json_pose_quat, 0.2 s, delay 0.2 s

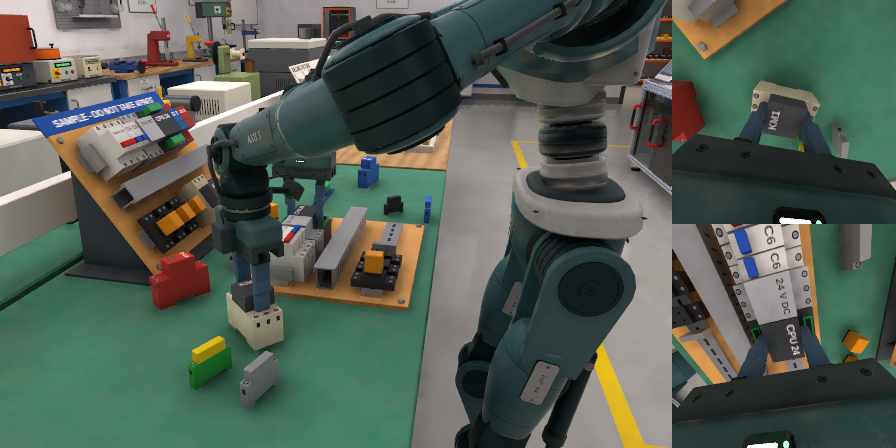R 430 -12 80, 0 0 -100, 100 -2 0, 45. L 424 280 65, 0 0 -100, -74 67 0, 45. Base. Camera 171 865 420, 21 -91 -37, -98 -22 0
{"right": {"position": [0.430, -0.012, 0.080], "rotation": [0.000, 0.713, 0.701, 0.000], "gripper": 0.045}, "left": {"position": [0.424, 0.280, 0.065], "rotation": [0.001, 0.405, -0.914, -0.002], "gripper": 0.045}, "base": [0.000, 0.000, 0.000]}

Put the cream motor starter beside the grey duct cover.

{"right": {"position": [0.430, -0.011, 0.083], "rotation": [-0.001, 0.713, 0.701, 0.000], "gripper": 0.035}, "left": {"position": [0.425, 0.280, 0.115], "rotation": [0.001, 0.405, -0.914, -0.001], "gripper": 0.035}}
